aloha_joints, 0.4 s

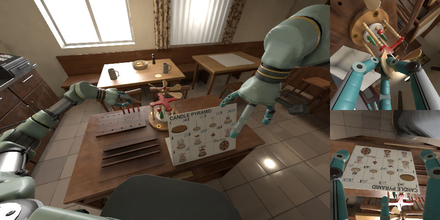R joints 105 45 -75 116 -120 137 114, 402 -205 391, 0 0 -100, 0 100 0, 142, tips 0 -82 147, 71 41 147, -71 41 147. L joints 50 60 -42 91 -96 63 20, 602 300 257, 53 -64 -56, 84 48 24, 1, tips 0 10 146, 7 -4 146, -6 -4 145. Torso joints 449. Base. Head 9 43. Camera 108 14 670, 72 11 -68, 15 -99 0
[0.875, 1.048, -0.731, 1.596, -1.667, 1.095, 0.341, 0.00, 0.000, 0.010, 0.146, 0.007, -0.004, 0.146, -0.006, -0.004, 0.145, 1.834, 0.781, -1.309, 2.029, -2.098, 2.396, 1.995, 1.00, 0.000, -0.082, 0.147, 0.071, 0.041, 0.147, -0.071, 0.041, 0.147, 0.449, 0.000, 0.000, 0.000, 0.151, 0.745]

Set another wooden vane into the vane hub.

[0.793, 0.992, -0.654, 1.633, -1.594, 0.941, 0.059, 0.00, -0.001, -0.002, 0.140, 0.004, 0.005, 0.142, 0.000, 0.005, 0.140, 1.834, 0.781, -1.309, 2.029, -2.098, 2.396, 1.995, 1.00, 0.000, -0.082, 0.147, 0.071, 0.041, 0.147, -0.071, 0.041, 0.147, 0.449, 0.000, 0.000, 0.001, 0.151, 0.745]
